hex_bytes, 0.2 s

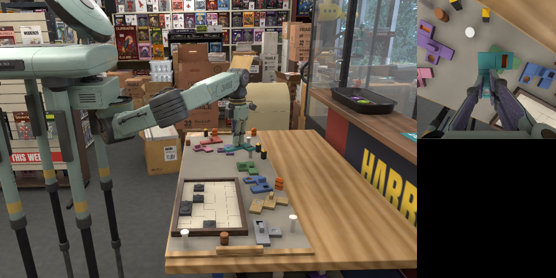R 103 430 1170, 0 100 1, 49 1 -87, 11. Base. Camera 550, -1 34 94, 100 2 0

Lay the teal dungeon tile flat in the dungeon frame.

67FA908007F87EEC1BFF0800800800
